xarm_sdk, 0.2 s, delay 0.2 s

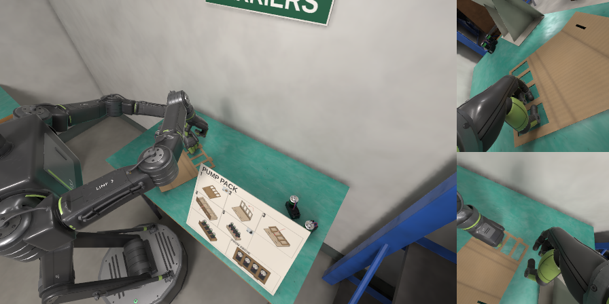R 541 75 1003, -35 -1 -94, 94 4 -35, 10, tips 17 29 106, 18 65 108, 6 43 75, -10 40 67, -21 39 60. L 526 188 796, 0 -1 -100, -10 100 -1, 3, tips 18 -33 107, 18 -58 108, 7 -44 70, -10 -41 62, -21 -40 56. Base. Camera 374 -597 1675, 29 58 -76, 87 -49 -5
right.set_servo_cartesian([541.4, 75.4, 1002.5, -159.8, -0.4, 92.1])
right.set_gripper_position(90)
right.move_thumb(17.2, 28.8, 106.1)
right.move_index(17.8, 64.5, 107.7)
right.move_middle(6.3, 43.3, 74.7)
right.move_ring(-10.0, 40.2, 66.6)
right.move_little(-21.1, 39.2, 59.6)
left.set_servo_cartesian([526.2, 188.1, 796.0, -179.6, -0.2, -174.5])
left.set_gripper_position(28)
left.move_thumb(17.6, -32.6, 106.5)
left.move_index(18.3, -57.9, 107.9)
left.move_middle(6.6, -43.7, 69.5)
left.move_ring(-9.8, -40.9, 61.9)
left.move_little(-21.4, -39.6, 56.2)
base.move(0.0, 0.0, 0.0)

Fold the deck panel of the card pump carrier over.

right.set_servo_cartesian([541.7, 75.7, 1002.4, -159.8, -0.3, 92.1])
right.set_gripper_position(91)
right.move_thumb(17.2, 29.1, 106.2)
right.move_index(17.3, 65.0, 107.5)
right.move_middle(6.2, 43.8, 74.6)
right.move_ring(-10.1, 40.2, 66.7)
right.move_little(-21.5, 39.2, 59.8)
left.set_servo_cartesian([523.5, 190.2, 815.1, -180.0, -0.3, -174.5])
left.set_gripper_position(0)
left.move_thumb(17.6, -39.5, 101.8)
left.move_index(20.2, -46.4, 102.1)
left.move_middle(6.6, -43.7, 68.5)
left.move_ring(-9.8, -41.9, 59.6)
left.move_little(-21.4, -40.6, 55.2)
base.move(0.0, -0.1, 0.0)
